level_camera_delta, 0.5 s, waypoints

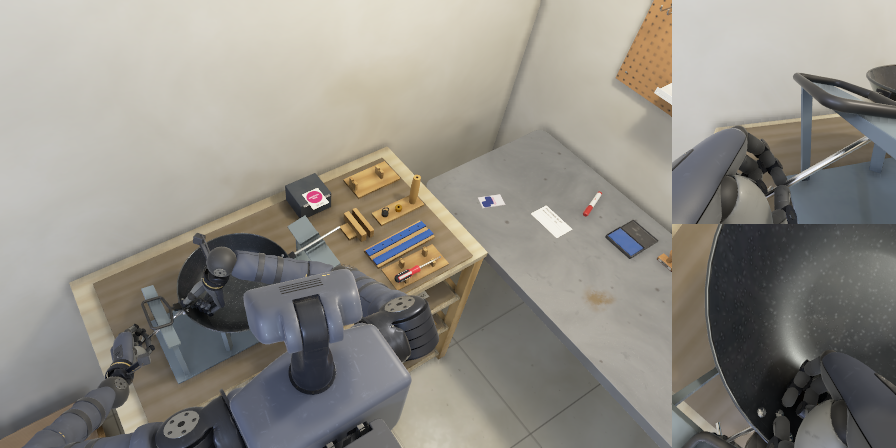R -371 1311 744, -74 53 -41, 37 83 42, 3, tips 18 34 106, 18 61 108, 6 43 74, -10 40 66, -21 39 60. L -477 1383 690, 36 75 55, 59 28 -76, 0, tips 17 -41 105, 19 -56 107, 7 -45 63, -10 -43 56, -22 -41 51. Base. Camera 1478, 1 78 62, 100 -2 0

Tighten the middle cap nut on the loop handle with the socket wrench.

R499501500513492508501t499500500i500500500m500500500r500500500l500500500 L504499494432542461501t505479487i509530466m500500500r500501499l501501501 B500500500
